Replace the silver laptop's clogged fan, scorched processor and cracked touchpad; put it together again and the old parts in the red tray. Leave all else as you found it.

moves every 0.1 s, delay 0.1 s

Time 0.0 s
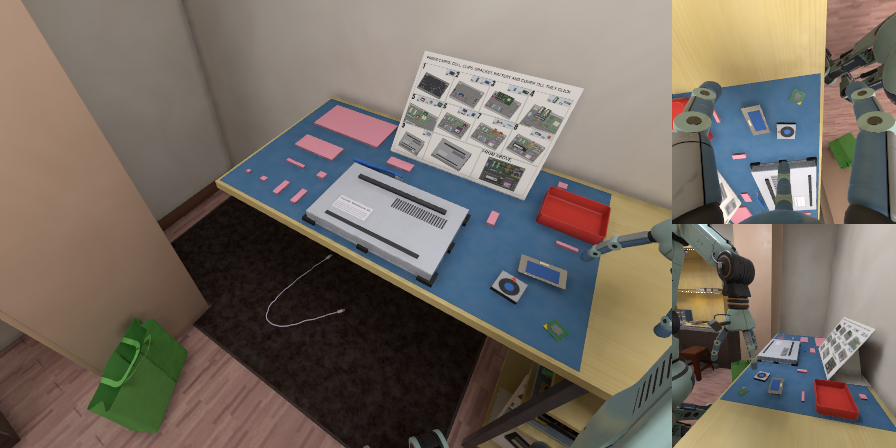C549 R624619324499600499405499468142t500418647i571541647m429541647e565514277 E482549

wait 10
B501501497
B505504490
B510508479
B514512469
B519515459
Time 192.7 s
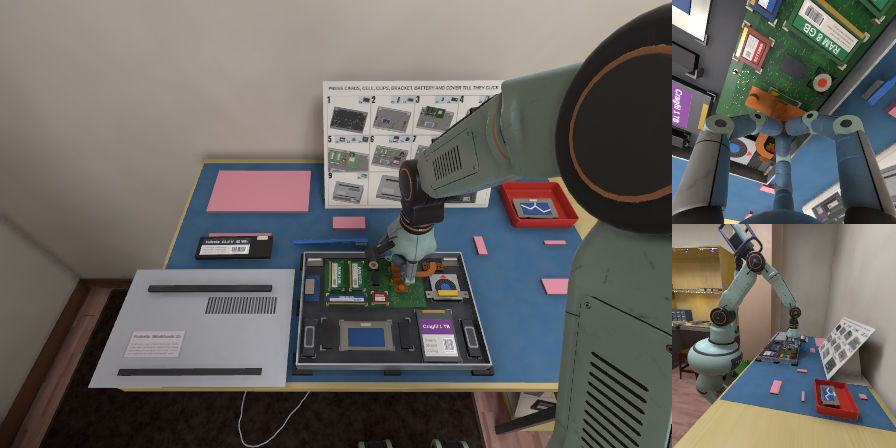C552 R533653343501600499499501600006t500489632i510505632m490505632e545525287 E500552

hold
hold
R500500500
hold
R500505500
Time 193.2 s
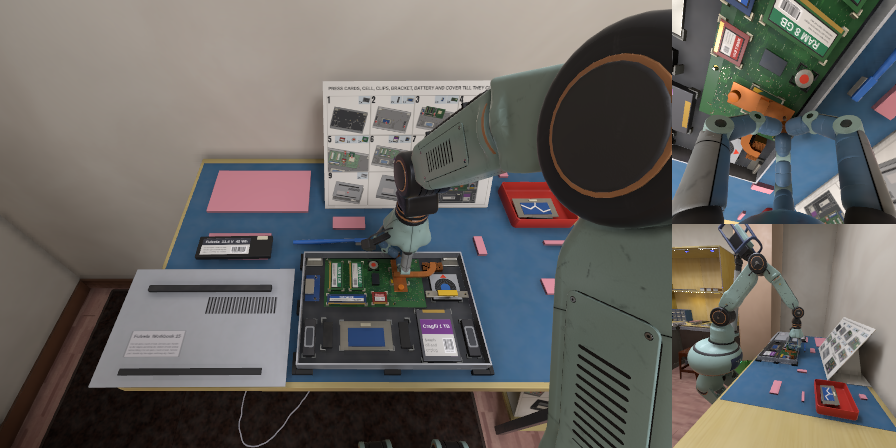C552 R532653346500600500499500600006t500489632i510505632m490505632e544526289 E500552

R500509500499500500500
R500509500
R500507500
hold
Rt500507495i492494493
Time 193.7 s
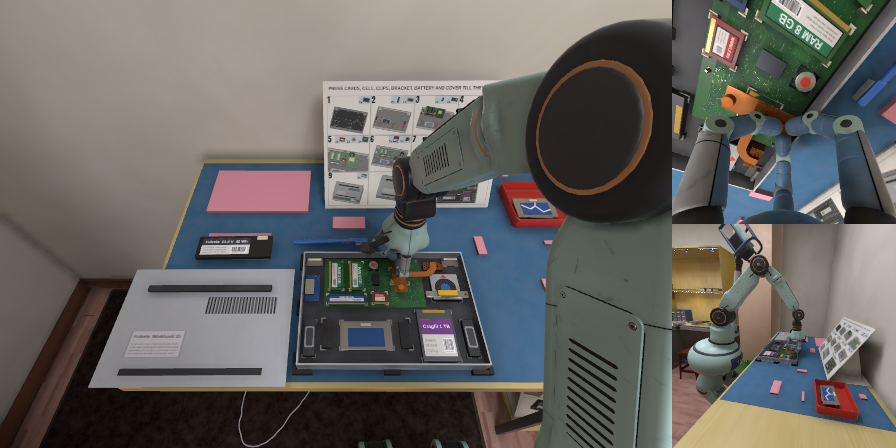C552 R532656346500600499499501600006t500489632i510505632m490505632e544528291 E500552

R500501500
hold
Rt500505497i494496496m507496495
Rt500502499i498498499m503499499
R500500500t500499500i501501500m499501500
Rt500497500i503502500m497502500
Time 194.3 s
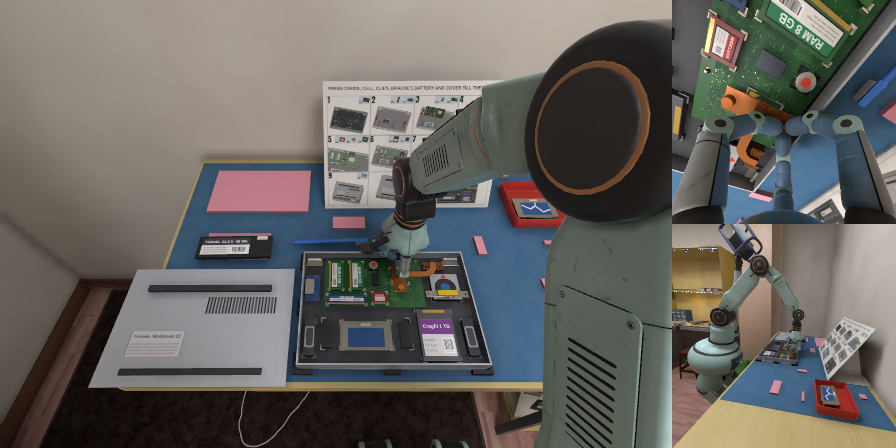C552 R532656346500600499499501600007t500488632i510505632m490505632e544528291 E500552

R500500500t500494500i505503500m495503500
R500499500m495503500
hold
Rt500499501
hold
hold
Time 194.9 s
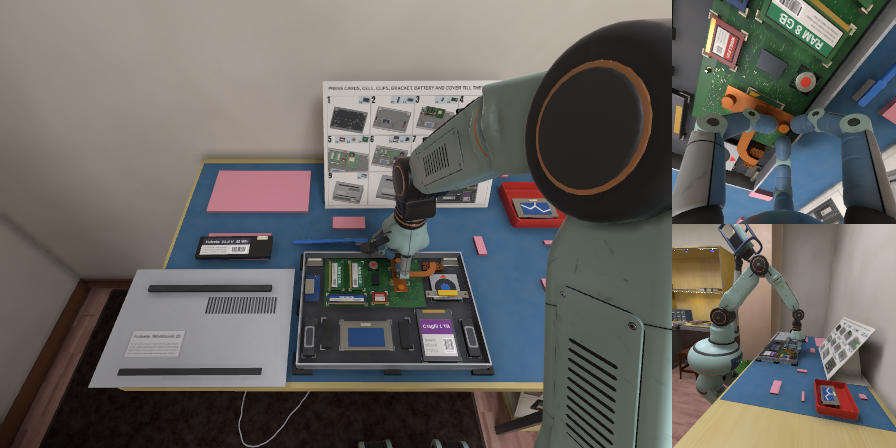C552 R532656346500600499499501600019t500482633i515508632m484508632e544528291 E500552

R500494500
R500489500
R500492500i501501501
hold
Rm500501501
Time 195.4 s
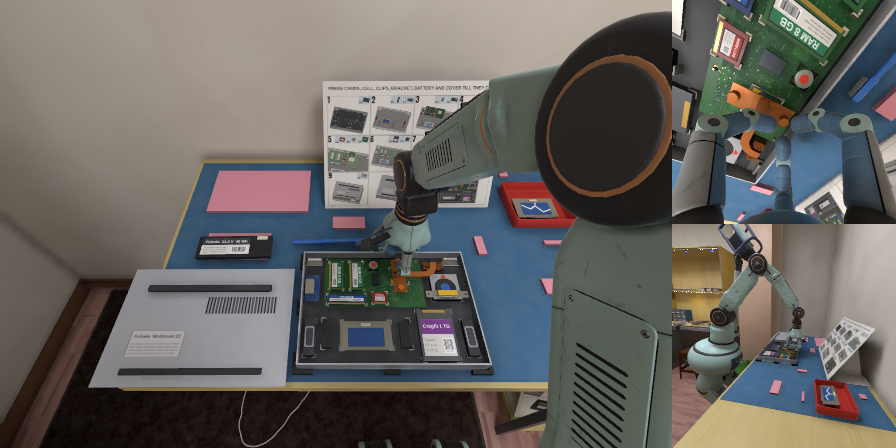C552 R532653347500600499499501600020t500482633i516509633m484508632e544527289 E500552

hold
Rt500505500i495497500m504498501
Rm505497500
Rt500505500m505497500
Rt500505500i495497500m505497500
Rt500505500i495497500m505497500
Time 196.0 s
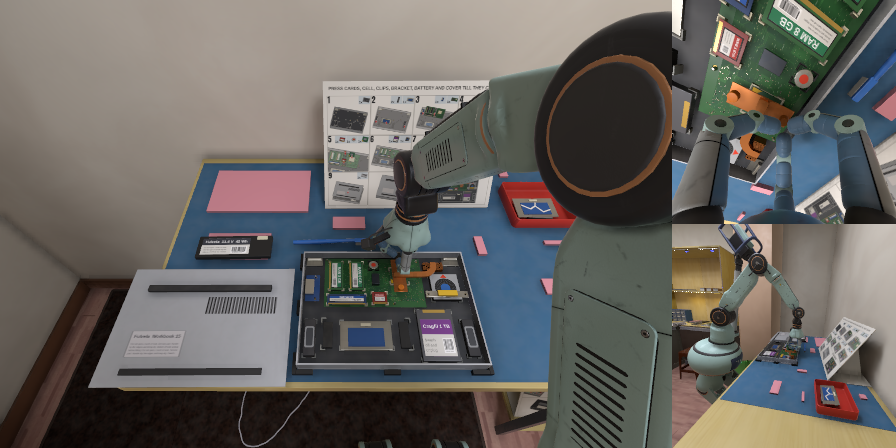C552 R532653346500600499499501600009t500488633i511506633m489506633e544527289 E500552

Rt500505500i495497500m505497500
Rt500505499i495497499m505497499
Rt500503498i496497497m505497497
Rt500503498i496497497
R500504500t500503498i496497497
R500507500
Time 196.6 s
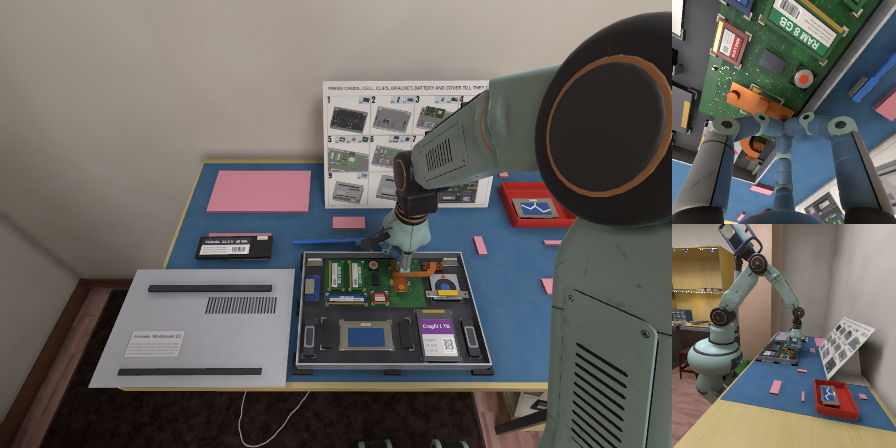C552 R532653346500600499499501600000t500493633i507504634m493504634e544527289 E500552

R500508500
R500507500
R500508499
R500510499t500506496i491495494m509496494
Rt500513490i482490484m518490484
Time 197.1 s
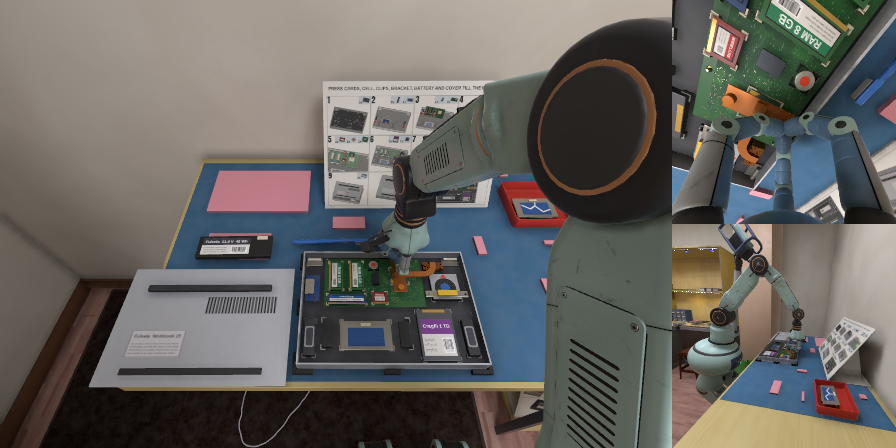C552 R532656347500600499499501600000t500493632i507504632m493503632e544528291 E500552

Rt500519484i475486473m526486473
Rt500520483i474486472m526486472
Rt500519484i475485473m525486473
Rt500518485i476485474m525486474
R500502499t500512490i482489483m518489483
R500498499t500498498i497498495m503498495
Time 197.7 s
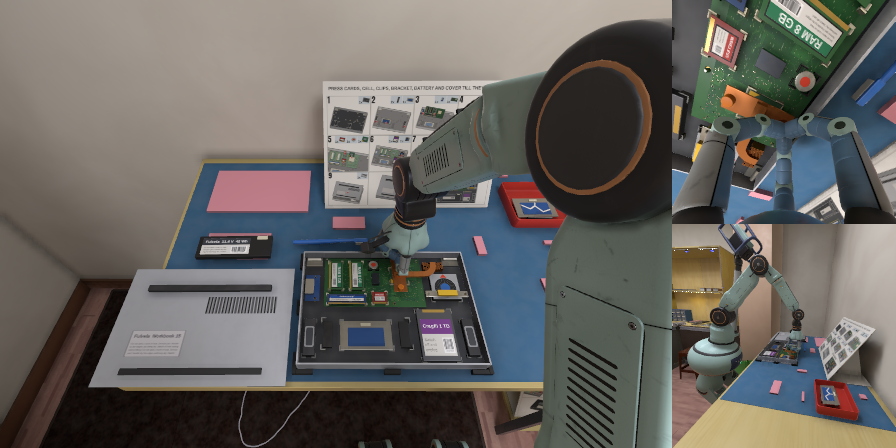C552 R532656347500600499499501600000t500495631i505504631m494503631e544528291 E500552

R500493499t500489502i509505501m492505501
R500490500t500488502i510506501m490506501
R500493500i509505502m492505502
hold
Ri502501501
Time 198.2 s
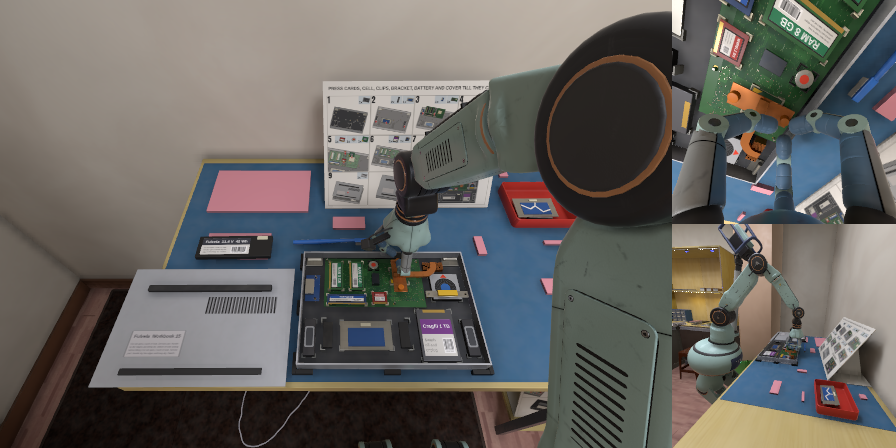C552 R532653346500600499499501600018t500482633i515509632m485508632e544527289 E500552

hold
R498498500t500495500i505503500m495503500
R491490502t500486501i515509504m485509504
R481484504t500482508i521512512m479512512
R463488506t500474513i523513513m477514513
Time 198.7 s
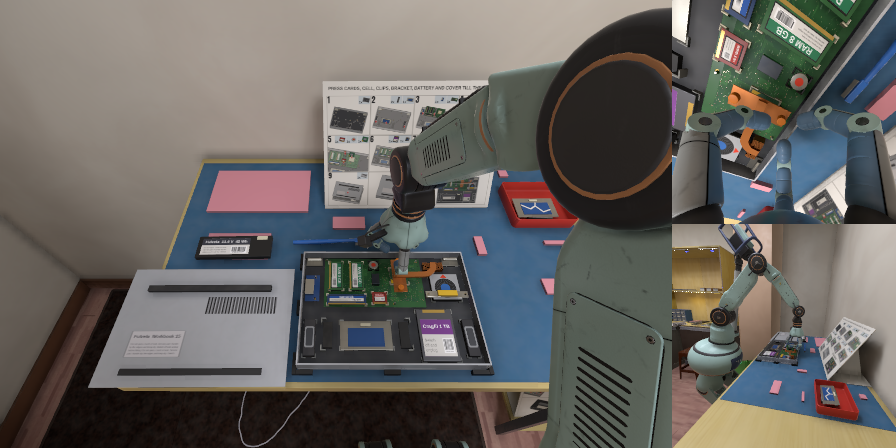C552 R528649347500600499499501600048t500469635i528517638m472516638e543526287 E500552

R447496509t500481511m484509509
R439500510
R436500510501500501500
R437500510
R437500510t500499500
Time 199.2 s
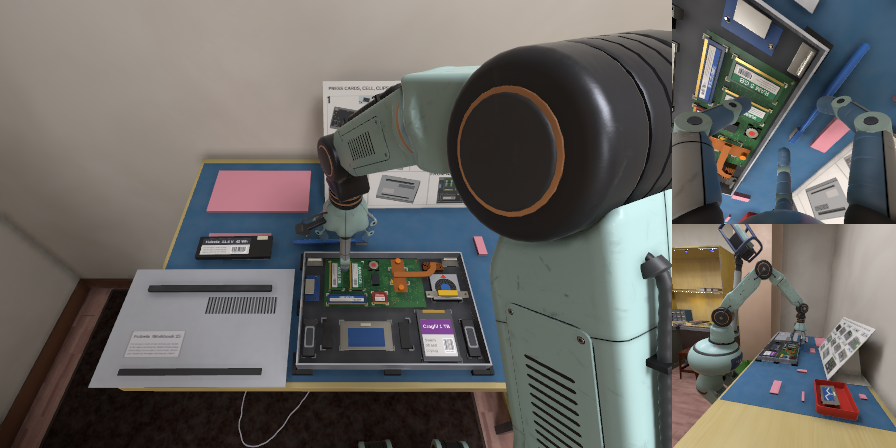C552 R496648352501600499500501600084t500450647i543525646m456525647e529532292 E500552

R438501510t500499500
R438501510
R438500510
R437500510
R438500510
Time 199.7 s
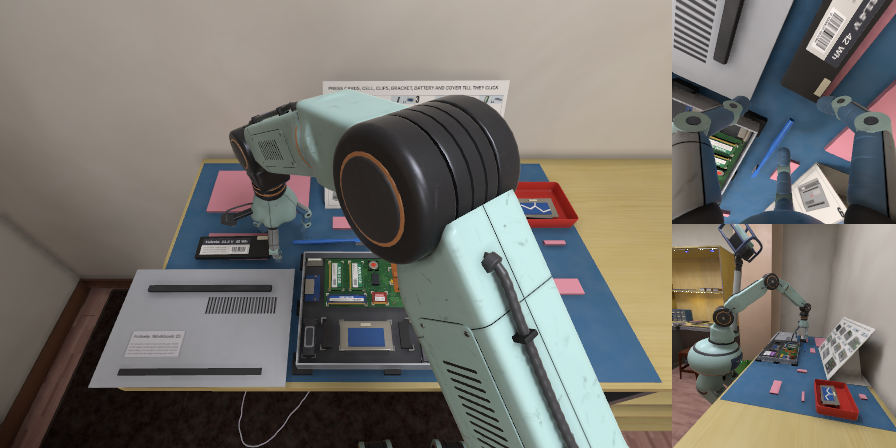C552 R461648357501600499500501600085t500449647i543525646m456525647e511547297 E500552

R441502510501499501500
R454507508
R470511505
R486507503
R496503501
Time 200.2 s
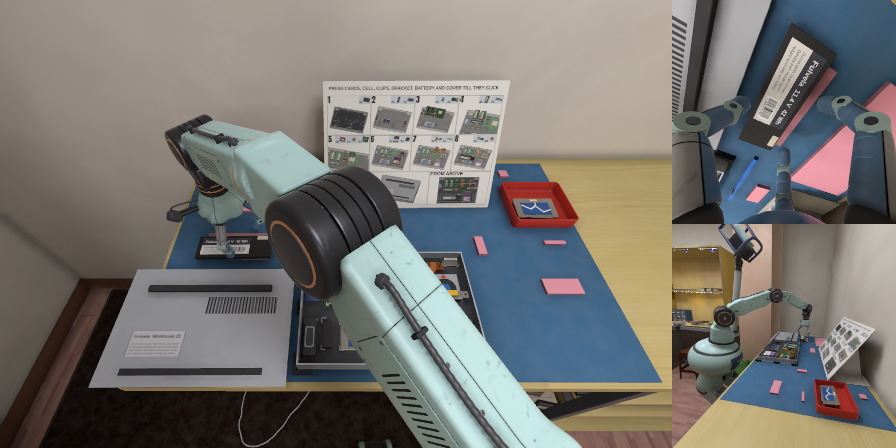C552 R440651360501600500499500600085t500449647i543525646m456525647e498565299 E500552

hold
hold
R500506499500499500500
R499513498500498500500
R499513499
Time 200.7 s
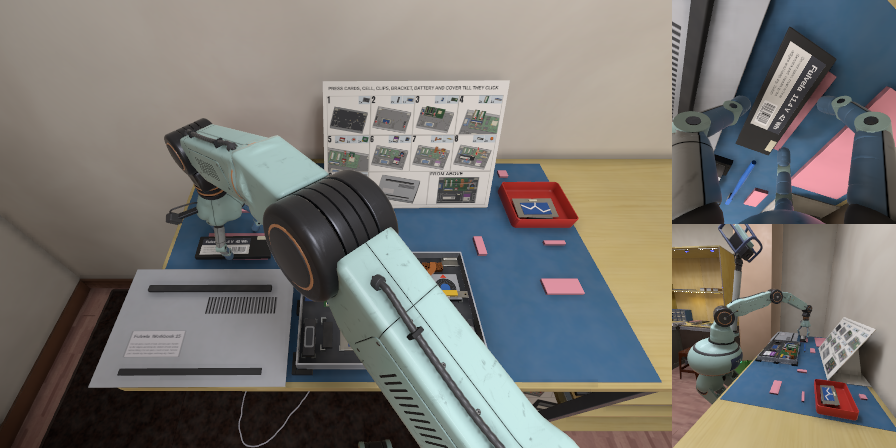C552 R440653360500600500498500600085t500449647i543525646m456525647e498566299 E500552

R499509500
R500507500
R500506500
R500504500
hold
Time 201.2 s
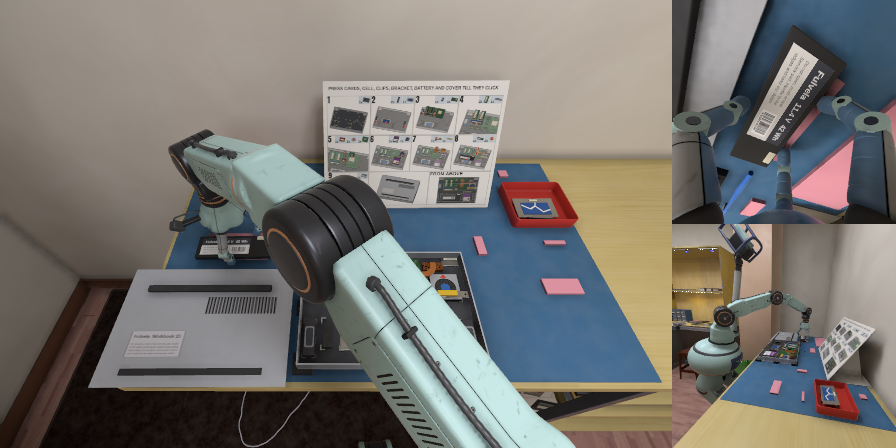C552 R440658360500600500497500600085t500449647i543525646m456525647e497568300 E500552

hold
Rt500511500i492495500m498501500
Rt500510501i494497501m503498500
Rt500510501i494497501m508495500
Rt500510501i496496502
Rt500512500i496495501
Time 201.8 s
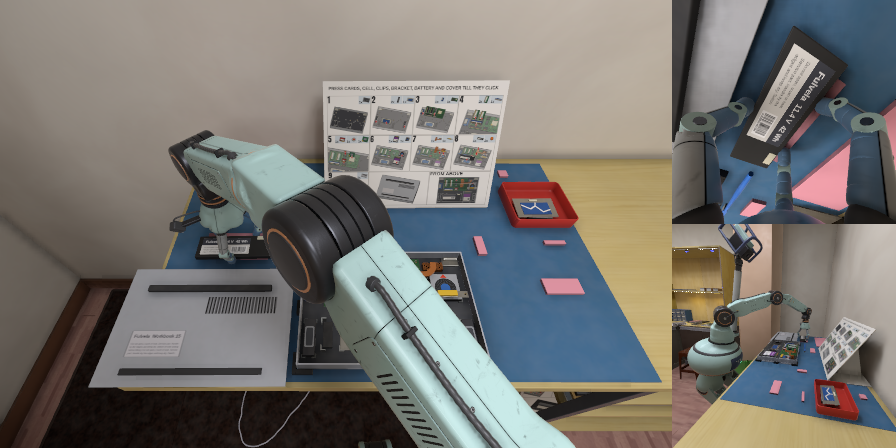C552 R440658359500600500497500600079t500454648i540524647m458525647e497568300 E500552

Ri495493501m504496500
hold
Ri496493500m503495500
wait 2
R500499501
R500495501
R500492500
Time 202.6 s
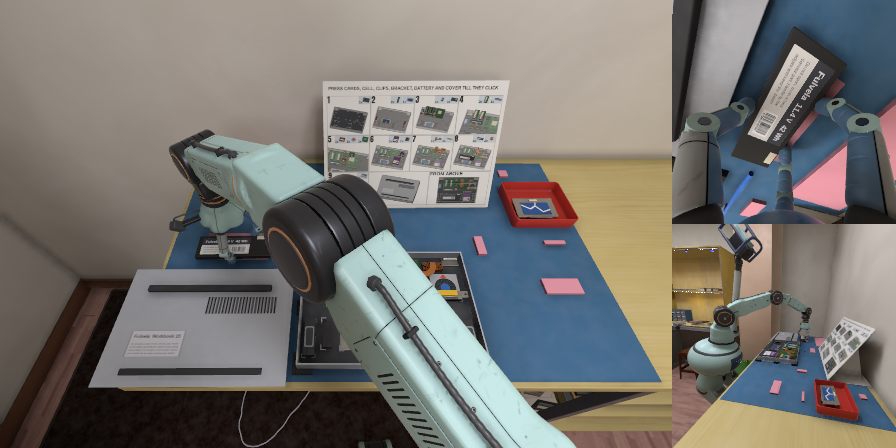C552 R440657359500600500497500600077t500456649i540524649m460526648e497567299 E500552

R500489500
R500492500
R500496500
hold
hold
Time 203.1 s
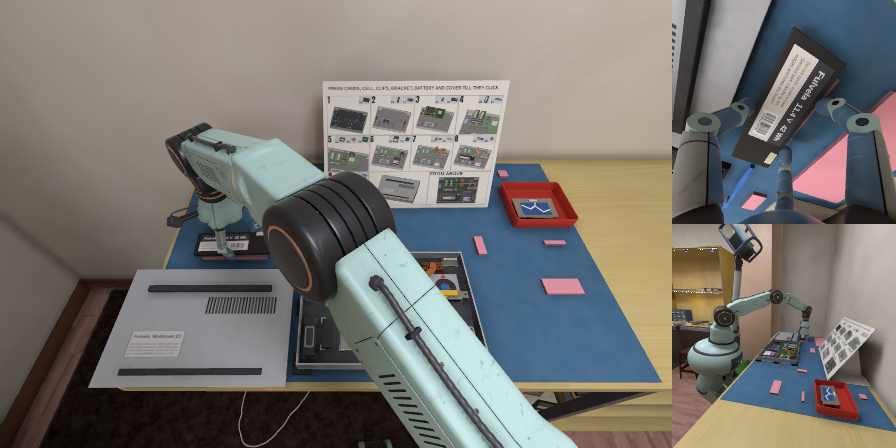C552 R440654359500600500497500600077t500456649i540524649m460526648e498566299 E500552

R505488496
R513479491
R529483480
R543493470
R550498465
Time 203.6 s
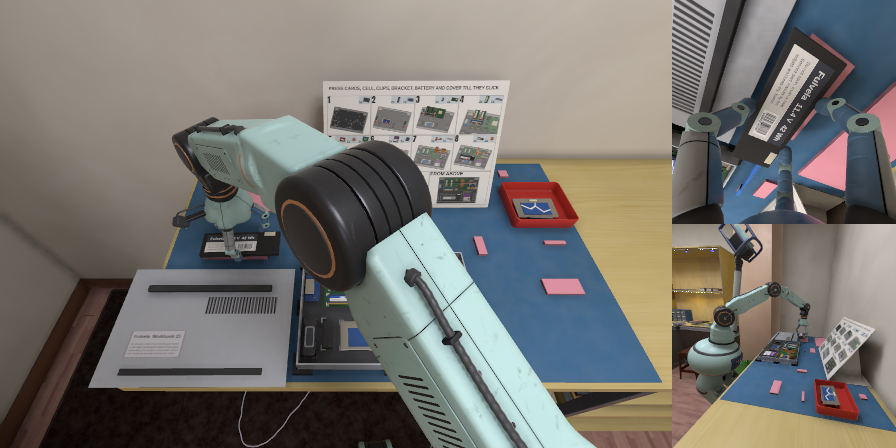C552 R451648352500600501497499600077t500456649i540524649m460526648e506548294 E500552

R551499464
R551499464499501499500
R551499465
R551499465
R550500465
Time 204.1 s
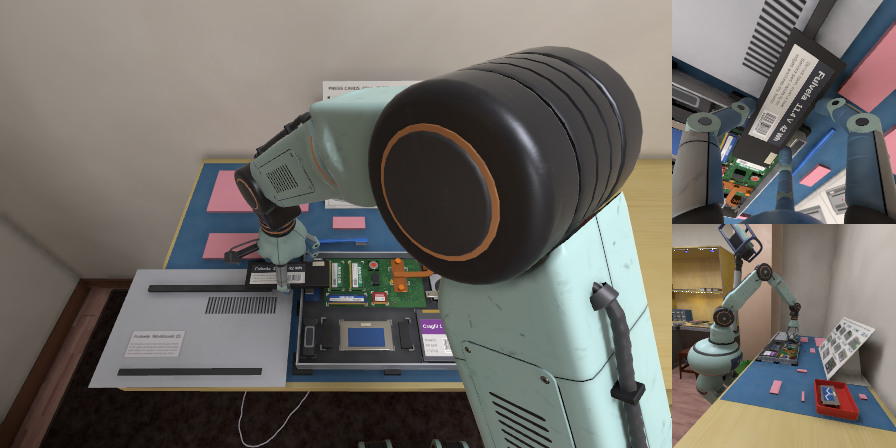C552 R480648333500600501498499600077t500456649i540524649m460526648e523528283 E500552

R550500464499501500500
R550499465
R550499465
R547500467
R537505474
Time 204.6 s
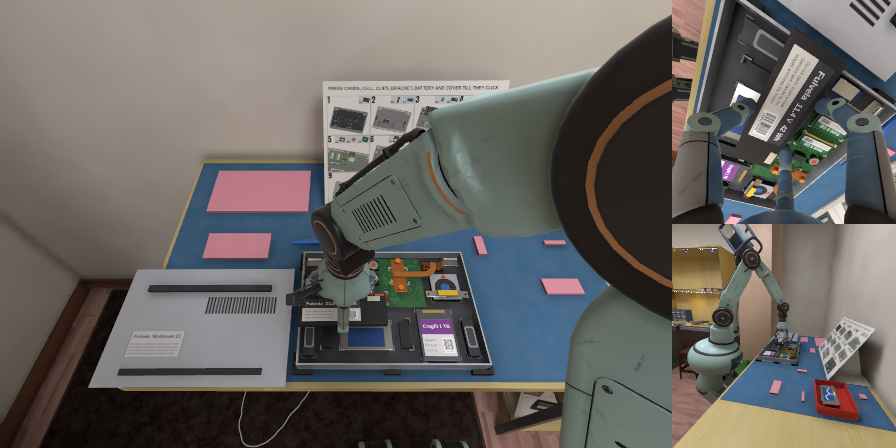C552 R507648314499600501499499600077t500456649i540524649m460526648e538516270 E500552

R524510483500501499500
R511507493
R503502498499500499500
hold
hold
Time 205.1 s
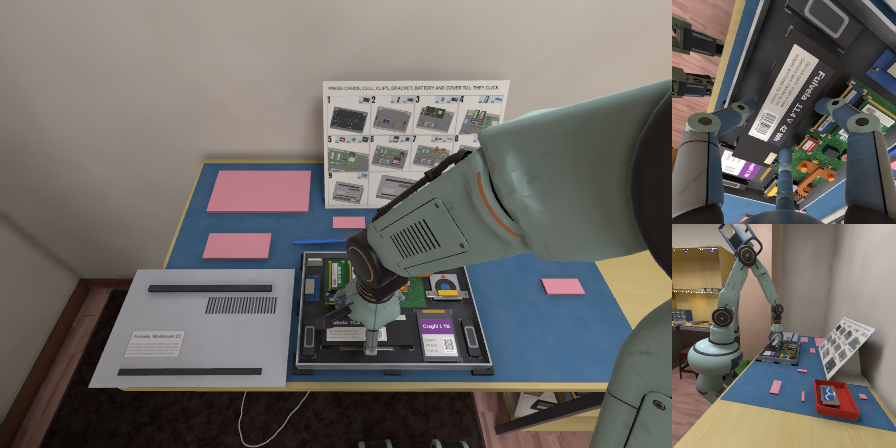C552 R514651309500600500499500600077t500456649i540524649m460526648e540515269 E500552

R500503500
R500507500
R500508500
R500506500
hold
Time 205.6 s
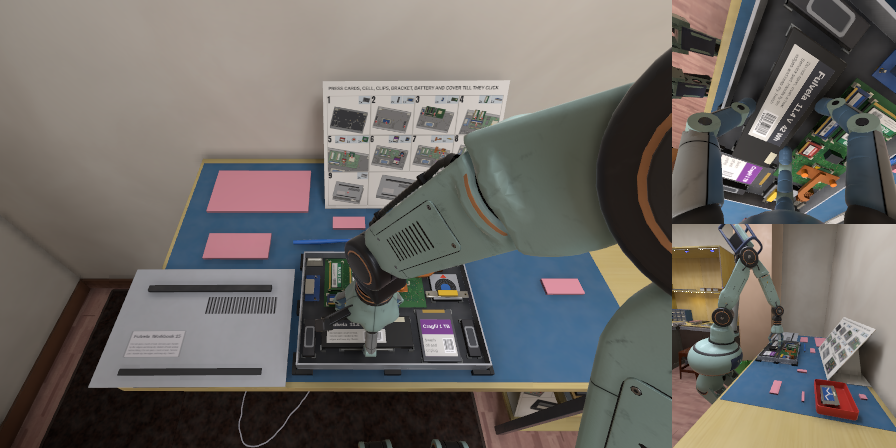C552 R514654309500600500499500600077t500456649i540524649m460526648e539516271 E500552

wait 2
R500500500t500505500i498496500m502497500
Rt500501500i499500500m500500501
Rt500498500i502501500m498501500
R500499500t500496500i504502500m496502500
Rt500495500i505502500m495502500
hold
Rt500497499i502500499m500499499
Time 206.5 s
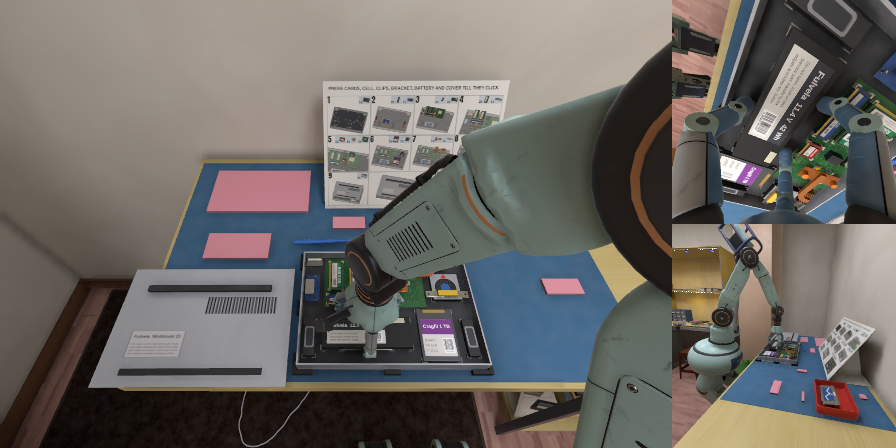C552 R514654309500600500499500600085t500451649i543527649m456528648e539517272 E500552

Rt500499498i500499498m501498499
Rm501498499
hold
R500499500t500500499
R500493500500501499500m500498499
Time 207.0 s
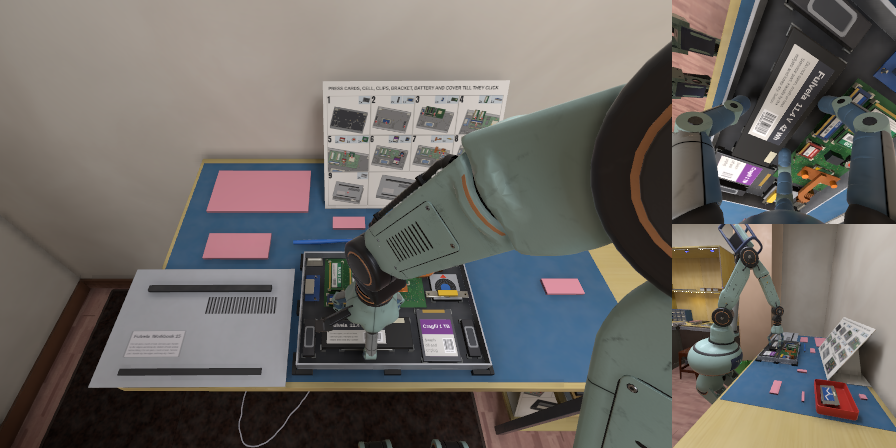C552 R514654309500600500499500600087t500449647i544526647m456527647e539517272 E500552

R500487500
R500490500500500499500m500499500
Ri500499499
hold
hold
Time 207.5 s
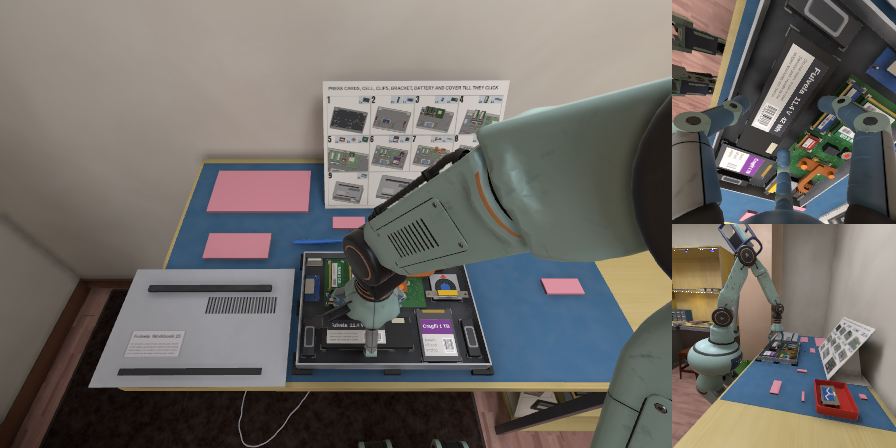C552 R514650309501600500500500600086t500449647i544526647m456525647e540515269 E500552

R500502499499500500500t500511496i490494495m510494494
R499504497499499500500t500512494i489494494
R499504497t500511492i489494490m511494490
R500503498500499501500t500511490i489493490m511494490
R500502499t500511495i496498500m504498500
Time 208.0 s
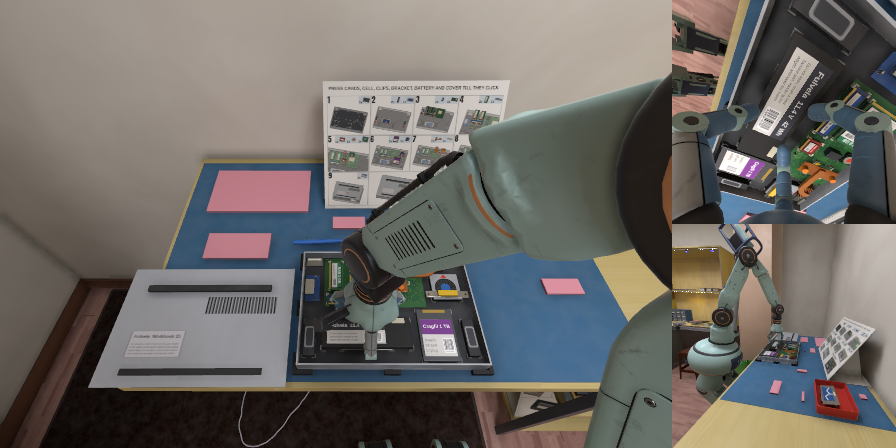C552 R513652308501600499499501600053t500465638i529517636m470517636e540516270 E500552

Rt500511496i488493497m512493497
Rt500498501i498499497m502499497
Rt500500498i501501496m499501496
Rt500496498i502501498m498501498
Rt500501497
